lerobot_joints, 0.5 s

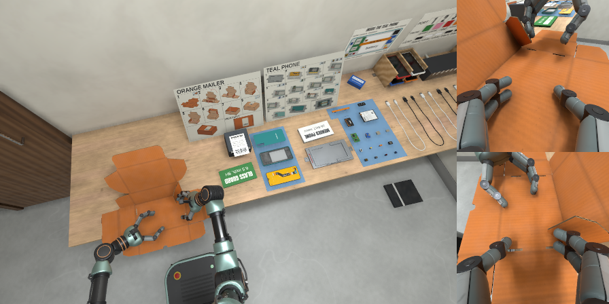R joints 3 4 88 45 -87 -1, 444 -104 54, 6 67 -74, 100 -2 6, 65, tips 0 -42 146, 12 40 146, -12 40 147. L joints -13 -4 85 63 -57 -10, 417 29 20, 42 -78 -48, -90 -42 -11, 66, tips 0 42 145, 12 -41 147, -12 -41 146. Torso joints 863. Base. Camera 221 -301 1094, 39 -7 -92, -24 -97 -3
{"right_j1.pos": 2.8, "right_j2.pos": 3.5, "right_j3.pos": 87.7, "right_j4.pos": 45.4, "right_j5.pos": -86.8, "right_j6.pos": -1.1, "right_grip.pos": 52, "right_thumb_x.pos": 0.0, "right_thumb_y.pos": -42.3, "right_thumb_z.pos": 145.6, "right_index_x.pos": 11.5, "right_index_y.pos": 40.2, "right_index_z.pos": 146.1, "right_middle_x.pos": -11.5, "right_middle_y.pos": 40.3, "right_middle_z.pos": 146.7, "left_j1.pos": -12.7, "left_j2.pos": -4.0, "left_j3.pos": 85.1, "left_j4.pos": 62.9, "left_j5.pos": -57.1, "left_j6.pos": -10.2, "left_grip.pos": 52, "left_thumb_x.pos": 0.0, "left_thumb_y.pos": 41.9, "left_thumb_z.pos": 144.9, "left_index_x.pos": 11.5, "left_index_y.pos": -40.8, "left_index_z.pos": 146.6, "left_middle_x.pos": -11.5, "left_middle_y.pos": -41.5, "left_middle_z.pos": 146.4, "t1.pos": 863.5, "forward.pos": 0.0, "left.pos": 0.0, "turn_left.pos": 0.0}

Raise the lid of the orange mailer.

{"right_j1.pos": 6.9, "right_j2.pos": -2.4, "right_j3.pos": 80.5, "right_j4.pos": 39.8, "right_j5.pos": -84.3, "right_j6.pos": -2.9, "right_grip.pos": 51, "right_thumb_x.pos": 0.0, "right_thumb_y.pos": -41.8, "right_thumb_z.pos": 145.6, "right_index_x.pos": 11.5, "right_index_y.pos": 39.5, "right_index_z.pos": 147.1, "right_middle_x.pos": -11.5, "right_middle_y.pos": 40.2, "right_middle_z.pos": 146.7, "left_j1.pos": -11.8, "left_j2.pos": -3.8, "left_j3.pos": 83.3, "left_j4.pos": 62.8, "left_j5.pos": -57.5, "left_j6.pos": -9.4, "left_grip.pos": 55, "left_thumb_x.pos": 0.0, "left_thumb_y.pos": 41.9, "left_thumb_z.pos": 145.8, "left_index_x.pos": 11.5, "left_index_y.pos": -40.7, "left_index_z.pos": 145.9, "left_middle_x.pos": -11.5, "left_middle_y.pos": -47.0, "left_middle_z.pos": 147.4, "t1.pos": 862.8, "forward.pos": 0.0, "left.pos": 0.1, "turn_left.pos": 0.0}
